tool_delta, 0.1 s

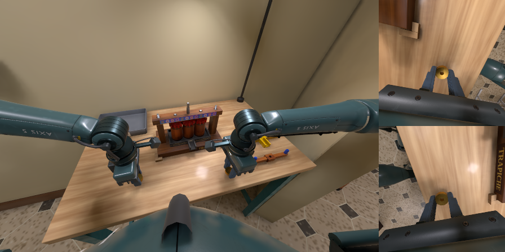R 140 407 224, 0 100 0, -25 0 97, 27. L -172 408 199, 0 100 0, 25 0 -97, 27. Base. Head -4 42. Camera 438, 0 67 75, 100 0 0

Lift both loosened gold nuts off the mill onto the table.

R500500504500500500492 L500500505500500500492 B500500500
